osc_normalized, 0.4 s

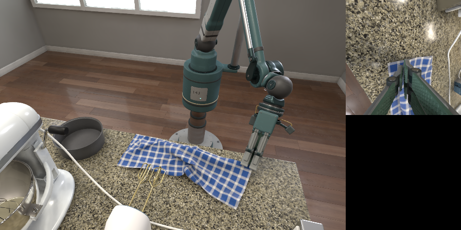R 881 292 60, 48 -15 -87, 82 -27 50, 2. Camera 1460 119 723, -75 -18 -63, -24 97 0

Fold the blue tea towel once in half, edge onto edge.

[0.002, 0.021, -0.003, 0.000, 0.000, 0.000, 1.00]
